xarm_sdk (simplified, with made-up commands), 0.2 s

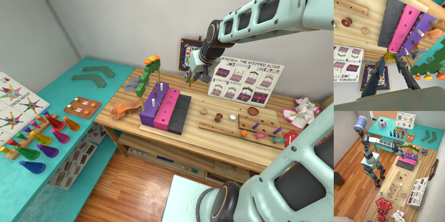R 520 198 351, 40 25 -88, -53 85 0, 34. Base. Camera -8 158 751, 59 19 -79, 30 -95 0
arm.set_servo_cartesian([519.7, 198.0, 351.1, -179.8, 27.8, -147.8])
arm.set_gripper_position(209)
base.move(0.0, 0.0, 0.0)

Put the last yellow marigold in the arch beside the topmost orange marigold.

arm.set_servo_cartesian([516.0, 246.2, 376.1, -180.2, 28.4, -150.5])
arm.set_gripper_position(189)
base.move(0.0, -0.1, 0.0)
